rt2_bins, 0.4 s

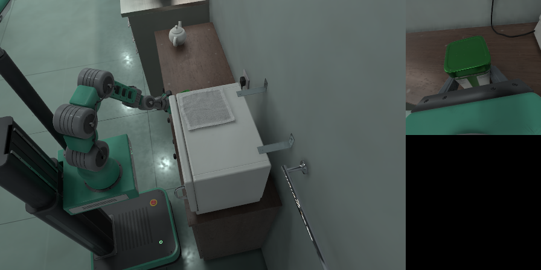R 503 364 848, 79 22 -57, 27 -96 0, 70. Camera 367 -656 2020, 11 56 -82, 96 -27 -5

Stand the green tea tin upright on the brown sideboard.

0 129 128 120 128 128 128 116
